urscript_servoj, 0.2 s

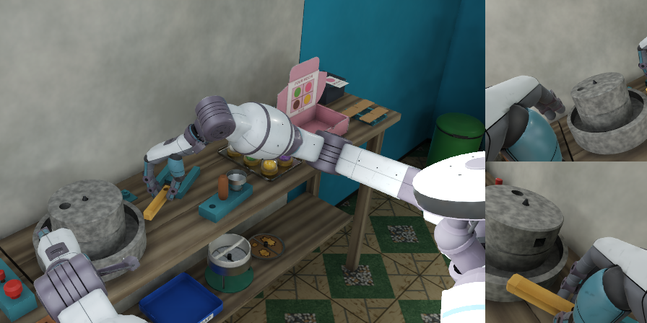R joints 121 33 -54 96 54 -90 50, 905 -83 903, 4 14 -99, 100 4 5, 15, tips 22 37 153, 30 73 154, 5 72 154. L joints 130 61 -66 90 103 -52 -3, 901 292 971, 22 -37 -90, -79 47 -38, 119, tips 21 14 152, 29 -130 153, 6 -130 155. Torso joints 159. Base. Camera 359 891 1722, 27 -79 -55, -94 -34 2
servoj([2.1077, 0.5700, -0.9340, 1.6712, 0.9489, -1.5634, 0.8787]) # right
rq_move(223) # right
set_thumb([0.022, 0.037, 0.153]) # right
set_index([0.030, 0.073, 0.154]) # right
set_middle([0.005, 0.072, 0.154]) # right
servoj([2.2662, 1.0568, -1.1519, 1.5686, 1.7955, -0.9161, -0.0462]) # left
rq_move(0) # left
set_thumb([0.021, 0.014, 0.152]) # left
set_index([0.029, -0.130, 0.153]) # left
set_middle([0.006, -0.130, 0.155]) # left
set_torso([0.159])
set_base([0.000, 0.000, 0.0000])

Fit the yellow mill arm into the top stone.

servoj([2.1356, 0.5455, -0.9595, 1.6779, 0.8742, -1.6520, 1.0406]) # right
rq_move(255) # right
set_thumb([0.023, 0.050, 0.150]) # right
set_index([0.030, 0.064, 0.152]) # right
set_middle([0.006, 0.068, 0.153]) # right
set_index([0.030, -0.130, 0.153]) # left
set_middle([0.005, -0.130, 0.155]) # left
